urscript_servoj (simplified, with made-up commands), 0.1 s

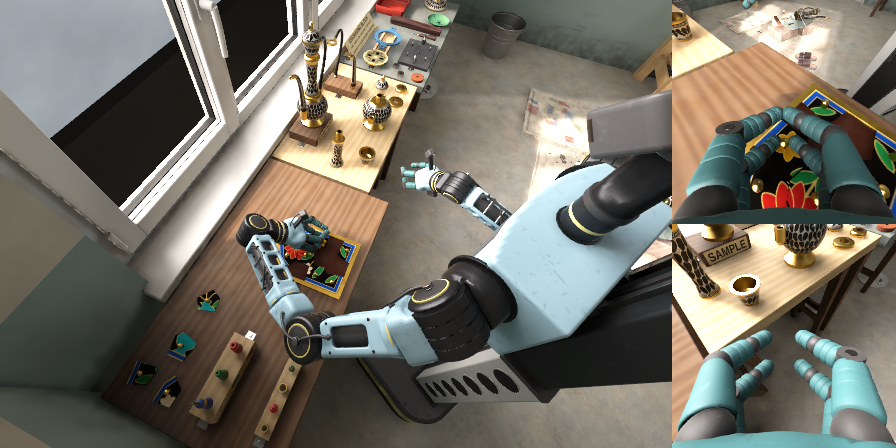R joints -19 6 -23 129 -31 -65 127, 451 -168 69, 77 -15 -62, -20 -98 -1, 23, tips 19 -20 131, 19 20 131, -19 20 131, -19 -20 131. L joints 27 37 -26 72 98 -95 -6, 444 191 43, -24 -79 -57, -96 27 4, 0, tips 19 5 131, 19 -8 131, -19 -11 132, -19 13 132. Torso joints 613. Base. Camera 99 456 869, 37 -34 -87, -60 -80 6
right: servoj([-0.3262, 0.1115, -0.4090, 2.2431, -0.5452, -1.1413, 2.2204])
right: rq_move(202)
right: set_thumb([0.019, -0.020, 0.131])
right: set_index([0.019, 0.020, 0.131])
right: set_middle([-0.019, 0.020, 0.131])
right: set_ring([-0.019, -0.020, 0.131])
left: servoj([0.4650, 0.6420, -0.4569, 1.2501, 1.7054, -1.6544, -0.1005])
left: rq_move(255)
left: set_thumb([0.019, 0.005, 0.131])
left: set_index([0.019, -0.008, 0.131])
left: set_middle([-0.019, -0.011, 0.132])
left: set_ring([-0.019, 0.013, 0.132])
set_torso([0.613])
set_base([0.000, 0.000, 0.0000])

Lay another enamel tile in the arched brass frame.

right: set_index([0.019, 0.019, 0.131])
left: servoj([0.4813, 0.6331, -0.4623, 1.2184, 1.6994, -1.6593, -0.1153])
left: set_thumb([0.019, 0.003, 0.130])
left: set_index([0.019, -0.004, 0.130])
left: set_middle([-0.019, -0.003, 0.129])
left: set_ring([-0.019, 0.006, 0.129])
set_base([0.000, 0.000, 0.0001])
